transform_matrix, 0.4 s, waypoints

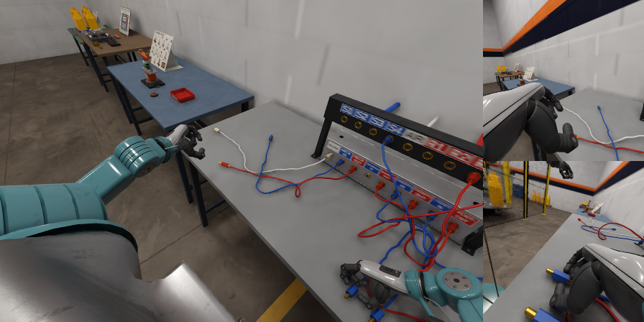R 432 -49 819, -43 19 -88, 27 96 8, 14, tips 17 26 106, 17 68 108, 6 43 74. L 394 475 1063, 67 -21 -71, -52 -81 -25, 17, tips 17 -25 106, 17 -70 107, 6 -44 74. Base. Head 42 42. Camera 105 56 1449, 55 50 -67, 67 -74 0
right matrix: -0.862 0.271 -0.428 0.432 0.205 0.959 0.193 -0.049 0.463 0.079 -0.883 0.819; gripper: 0.014; thumb: 0.017 0.026 0.106; index: 0.017 0.068 0.108; middle: 0.006 0.043 0.074
left matrix: 0.520 -0.524 0.674 0.394 -0.542 -0.813 -0.213 0.475 0.660 -0.254 -0.707 1.063; gripper: 0.017; thumb: 0.017 -0.025 0.106; index: 0.017 -0.070 0.107; middle: 0.006 -0.044 0.074
base: 0.000 0.000 0.000
head: 0.735 0.734

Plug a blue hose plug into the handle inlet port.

right matrix: -0.862 0.270 -0.429 0.431 0.205 0.960 0.192 -0.049 0.463 0.078 -0.883 0.818; gripper: 0.006; thumb: 0.017 0.032 0.106; index: 0.017 0.061 0.108
left matrix: 0.521 -0.524 0.674 0.394 -0.542 -0.813 -0.213 0.475 0.660 -0.254 -0.707 1.063; index: 0.017 -0.070 0.108; middle: 0.006 -0.043 0.074
